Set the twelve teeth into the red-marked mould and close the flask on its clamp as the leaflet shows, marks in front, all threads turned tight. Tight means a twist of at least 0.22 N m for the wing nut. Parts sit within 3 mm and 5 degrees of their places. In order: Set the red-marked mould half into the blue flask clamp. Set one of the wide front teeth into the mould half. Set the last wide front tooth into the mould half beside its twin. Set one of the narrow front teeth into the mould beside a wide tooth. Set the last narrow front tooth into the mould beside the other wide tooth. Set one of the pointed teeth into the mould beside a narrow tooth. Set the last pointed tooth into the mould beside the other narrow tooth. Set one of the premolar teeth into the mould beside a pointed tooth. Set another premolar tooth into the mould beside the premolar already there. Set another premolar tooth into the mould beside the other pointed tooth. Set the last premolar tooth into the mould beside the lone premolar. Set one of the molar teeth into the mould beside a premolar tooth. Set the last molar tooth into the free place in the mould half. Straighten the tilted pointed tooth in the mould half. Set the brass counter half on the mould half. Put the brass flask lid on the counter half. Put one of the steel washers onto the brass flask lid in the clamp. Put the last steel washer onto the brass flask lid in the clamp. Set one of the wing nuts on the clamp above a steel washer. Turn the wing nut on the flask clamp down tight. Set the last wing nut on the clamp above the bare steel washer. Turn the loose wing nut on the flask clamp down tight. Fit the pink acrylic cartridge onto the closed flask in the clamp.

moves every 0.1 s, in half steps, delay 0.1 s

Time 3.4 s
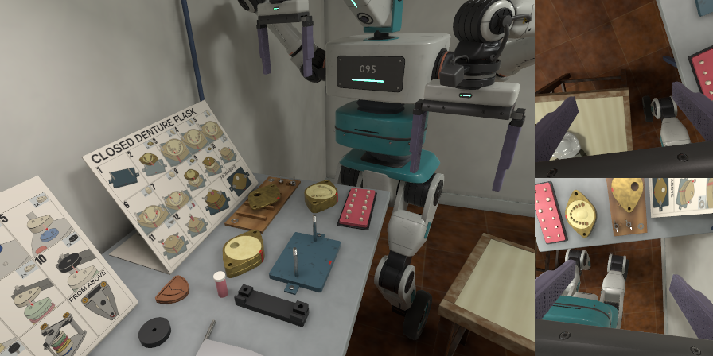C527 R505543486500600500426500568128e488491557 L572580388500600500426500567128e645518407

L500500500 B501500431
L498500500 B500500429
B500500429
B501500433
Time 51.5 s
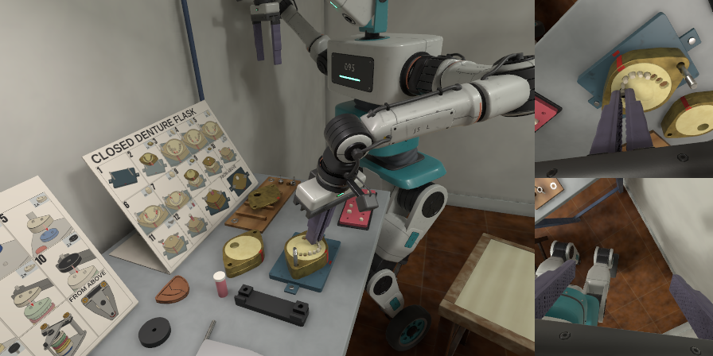C527 R495542545500600500458500591128e510500614 L513612391481594528417500443013e599539388

hold
hold
L506496504498504500500
L515486513496512498500e506486502
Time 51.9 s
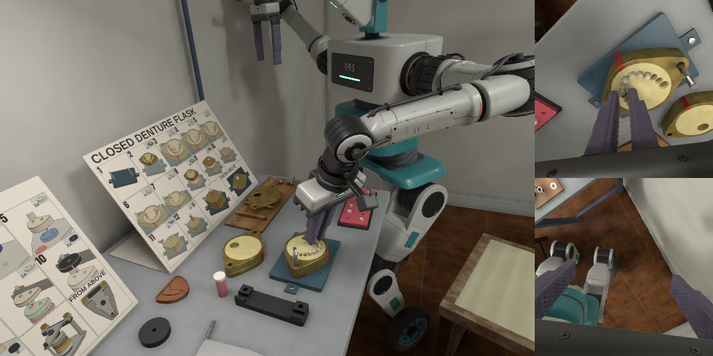C527 R495542545500600500458500591128e510500614 L513612391481594528417500444013e599538388

L537482532490532496504
L565488557482556491500
L589496570474572491500
L596500577472582495500
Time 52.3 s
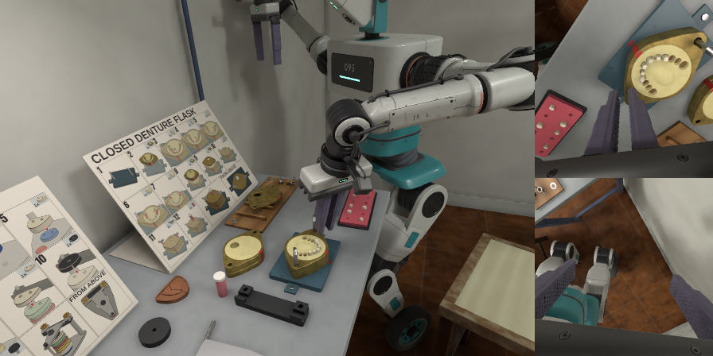C527 R495542545500600500458500591128e510500614 L524609401493597522404499472016e605536388

L592508577472582499500e544504502
L583522570474574501500e540508502
L560532553482554501500
L531536528492528500500
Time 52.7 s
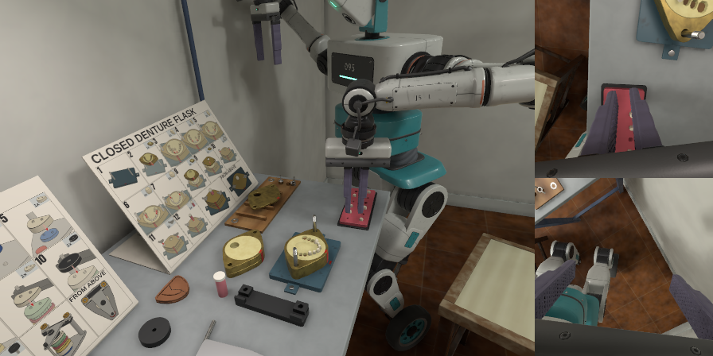C527 R495542545500600500458500591128e510500614 L543612416500600502405499530017e614539389

L512528511498510500500
L504514502
hold
L500500500
